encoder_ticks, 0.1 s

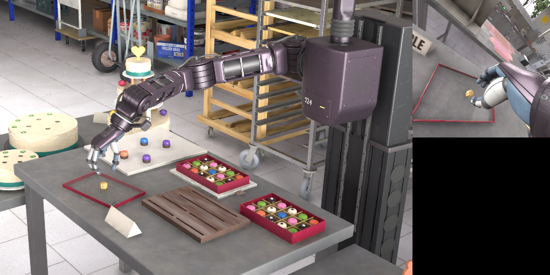R joints 80 20 -81 48 58 -57 36, 710 -144 67, 0 0 -100, 100 -5 0, 30, tips 13 18 105, 20 61 106, 5 60 105, -8 34 55, -18 33 50. Torso joints 643. Base. Camera 1372 1408 828, -49 -79 -37, -85 52 3
2963,2280,1131,2593,2713,1398,2463,30,13,18,105,20,61,106,5,60,105,-8,34,55,-18,33,50,643,0,0,2048

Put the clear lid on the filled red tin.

2947,2258,1133,2542,2709,1429,2445,30,13,18,105,21,61,105,5,60,105,-8,34,55,-18,33,49,643,0,0,2048
